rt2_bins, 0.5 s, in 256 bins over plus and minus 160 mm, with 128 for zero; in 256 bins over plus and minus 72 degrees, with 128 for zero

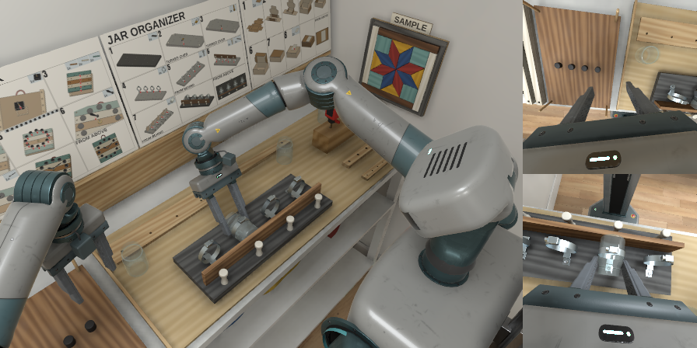R 544 -11 73, -49 0 -87, -1 100 0, 56. L 564 356 184, 0 0 -100, 26 -97 0, 77. Base. Camera 13 413 887, 52 -51 -68, -70 -71 0

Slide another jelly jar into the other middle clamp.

0 128 128 129 128 128 128 107 128 128 128 128 128 128 102 128 128 128
